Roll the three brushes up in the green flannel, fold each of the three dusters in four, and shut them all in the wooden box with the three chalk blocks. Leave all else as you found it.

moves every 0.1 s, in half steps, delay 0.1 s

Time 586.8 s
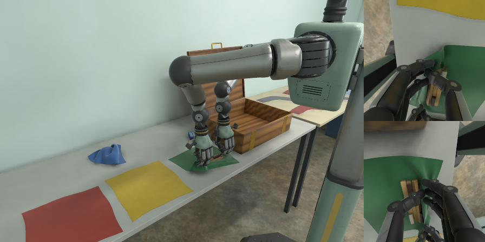C525 R555660510510599488563485424000t500494643i523503646m500507648r477502646e588549566 L525660485510599489437514576000t500508644i523510641m500493648r477507641e504544436

R492496514488500490500m500497499 L492494514488500492500
R492496514490500492500 L490496514488500492500
R492496514490498492500 L490496514488500492500
R490498512490498492500 L490498514490500490500
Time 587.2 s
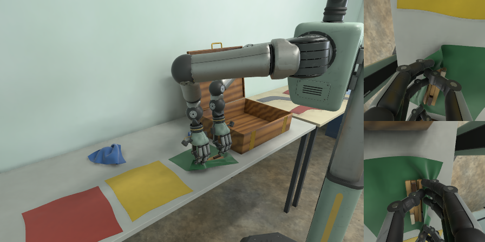C525 R552659513517596479562473426000t500494643i523503646m500508648r477502646e589549567 L523659489516596479439526574000t500508644i523510641m500493648r477507641e506545446

R490498512490500492500 L490498514490500490500
R492498512490500492500 L490498512488500492500
R492498514490500492500 L490498514488500492500
R492500514490500490500m500496498 L492498514490500492500
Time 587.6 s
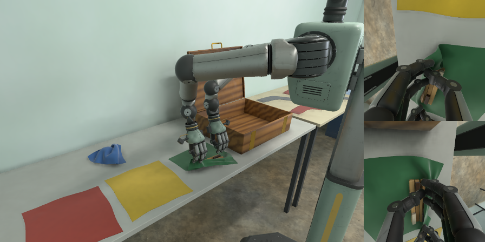C525 R550659516523593472560463429000t500494643i523503646m500508648r477502646e588550566 L520659491523593472441537572000t500508644i523510641m500493648r477507641e509546455

R492498514490500492500 L492498514490500492500
R494498508494500496500
L500498502
hold
